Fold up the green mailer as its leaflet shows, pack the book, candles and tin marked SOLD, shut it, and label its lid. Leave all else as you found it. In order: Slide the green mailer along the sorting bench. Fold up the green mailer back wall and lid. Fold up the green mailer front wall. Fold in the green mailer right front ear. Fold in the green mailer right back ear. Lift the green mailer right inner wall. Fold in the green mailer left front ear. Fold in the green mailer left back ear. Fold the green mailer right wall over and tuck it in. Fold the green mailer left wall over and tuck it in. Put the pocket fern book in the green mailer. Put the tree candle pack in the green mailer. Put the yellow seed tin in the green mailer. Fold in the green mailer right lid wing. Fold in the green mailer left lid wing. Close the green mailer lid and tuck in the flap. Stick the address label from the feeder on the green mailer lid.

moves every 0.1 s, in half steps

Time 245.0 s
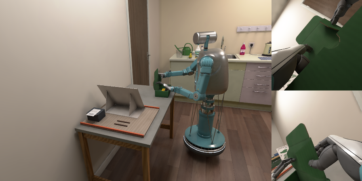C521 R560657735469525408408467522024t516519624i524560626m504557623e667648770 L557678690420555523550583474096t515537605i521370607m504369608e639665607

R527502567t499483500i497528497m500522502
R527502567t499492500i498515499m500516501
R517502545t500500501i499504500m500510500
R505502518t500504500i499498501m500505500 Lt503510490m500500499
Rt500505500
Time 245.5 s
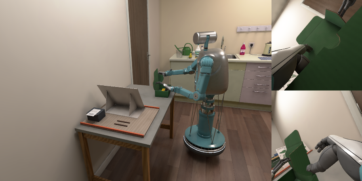C521 R566657748469524408408467522059t515507624i521582625m504580625e671647774 L557678690420556523550583474096t515537605i521370607m504368608e639665607

Rt500505500i500499501 Lm500501500
hold
hold
R497502499
R495502498 Lm501501500
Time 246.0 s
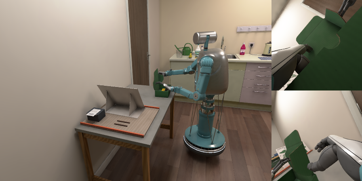C521 R566657748469524408408467522054t515512624i521582626m504581625e671647774 L557678690420556523550583475096t514537605i521370607m504369608e639665607

hold
Lt504511490
R498504501
hold
R506500499505498497500 L503520496t502500502i500504504m500504504
R523496497519496492500 L506508494502500508500t501490509i500510509m500510509
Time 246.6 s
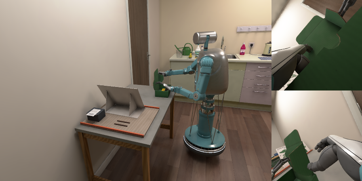C521 R566657748470526408408467521054t515512624i521582626m504581625e671646774 L557678690420556523550583475096t515537605i521371608m504370608e639665607

R540494494530496488500 L508494494t501488511i500512510m500511510
R548492492534494486500 L506480494504498512500i500513509m500512509
R550492491534492486500e542436561 L506468494t500493505i500514508m500512508
R548492492534494486500e535430556 L514464492505500509500t500494503i500513507m500513507e499498485
R548492492534494486500 L519466492505500509500t500495503i500511506m500512505
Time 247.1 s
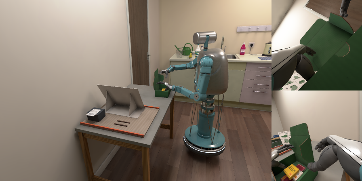C521 R578656747478555419404473507054t515512624i521582626m504581625e683632789 L560672689417551524546586477096t515524617i521391622m504389623e640665604

R547492491534492486500 L521466493503500510500t500495503i500509504m500512503
R547494491535492486500 L523466492503500510500t500494503i500510502m500511501
R545494487534494484500 L528462489t500492504i500510500m500512500
R541494483533494485500 L533464485500500500500t500490505i500511500m500511500
R533494478534494486500 L536466478498500492500t500489504i500510500m500512500
